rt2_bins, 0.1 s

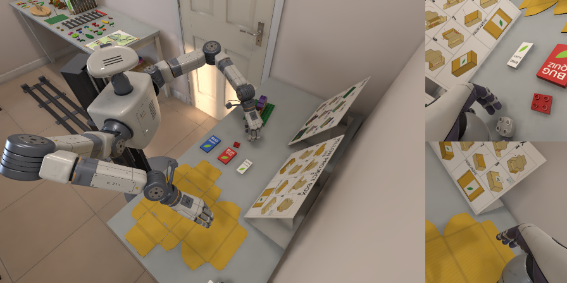R 463 -377 131, 0 0 -100, 100 0 0, 96, tips 15 -12 123, 21 106 124, 4 106 125, -13 107 122, -28 104 102. L 606 118 40, 0 0 -100, -63 77 0, 46, tips 15 -16 124, 24 -77 125, 6 -77 126, -10 -40 66, -21 -39 60. Base. Camera 614 -660 930, -16 61 -78, 97 24 -2

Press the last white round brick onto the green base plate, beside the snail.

0 128 128 128 128 128 128 0 128 128 128 128 128 128 128 128 128 128 128 128 128 128 128 128 128 122 128 128 127 156 128 126 128 128 130 128 128 130 128 128 128 128 128 128 128 128 128 128
